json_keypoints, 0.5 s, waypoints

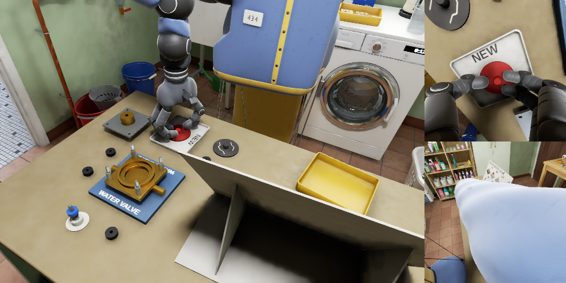R 507 -154 13, -1 -1 -100, 80 -60 0, 24, tips 0 -24 158, 15 23 160, -15 23 160. Camera 1090 161 552, -71 -25 -66, -36 93 3
{"arm": {"points": [508.3, -152.9, 133.3, 489.4, -140.4, 13.4, 524.8, -167.0, 13.2], "thumb": [0.0, -23.8, 158.3], "index": [15.2, 23.0, 159.6], "middle": [-15.2, 23.1, 159.7]}}

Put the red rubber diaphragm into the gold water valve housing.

{"arm": {"points": [508.1, -152.9, 131.2, 492.8, -142.5, 11.2, 521.8, -164.4, 11.1], "thumb": [0.0, -19.2, 158.5], "index": [15.2, 18.8, 160.1], "middle": [-15.2, 17.9, 159.9]}}
